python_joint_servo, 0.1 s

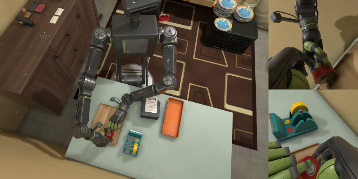R joints 74 18 -34 32 71 -87 -13, 638 -185 38, -41 33 -85, 85 47 -22, 37, tips 14 7 125, 15 74 125, 6 45 63, -10 43 56, -22 42 51. L joints 83 -1 -114 78 -21 -59 106, 613 -164 46, 80 -22 -56, -43 45 -78, 35, tips 15 -11 125, 15 -80 126, 7 -43 74, -10 -41 66, -22 -39 60. Torso joints 308. Base. Camera 750 -68 1065, -38 5 -93, 5 100 4
right.servo_j([1.294, 0.308, -0.585, 0.560, 1.233, -1.517, -0.221])
right.gripper.move(0.037)
right.move_thumb(0.014, 0.007, 0.125)
right.move_index(0.015, 0.074, 0.125)
right.move_middle(0.006, 0.045, 0.063)
right.move_ring(-0.010, 0.043, 0.056)
right.move_little(-0.022, 0.042, 0.051)
left.servo_j([1.446, -0.013, -1.997, 1.359, -0.366, -1.028, 1.842])
left.gripper.move(0.035)
left.move_thumb(0.015, -0.011, 0.125)
left.move_index(0.015, -0.080, 0.126)
left.move_middle(0.007, -0.043, 0.074)
left.move_ring(-0.010, -0.041, 0.066)
left.move_little(-0.022, -0.039, 0.060)
torso.move(0.308)
base.move(0.000, 0.000, 0.000)

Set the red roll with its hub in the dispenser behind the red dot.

right.gripper.move(0.022)
right.move_thumb(0.014, 0.029, 0.123)
right.move_index(0.017, 0.054, 0.120)
right.move_ring(-0.011, 0.043, 0.056)
right.move_little(-0.021, 0.041, 0.052)
left.servo_j([1.433, -0.024, -1.996, 1.320, -0.380, -1.006, 1.855])
left.gripper.move(0.031)
left.move_thumb(0.015, -0.014, 0.125)
left.move_index(0.015, -0.075, 0.126)
left.move_ring(-0.010, -0.041, 0.065)
left.move_little(-0.021, -0.039, 0.059)
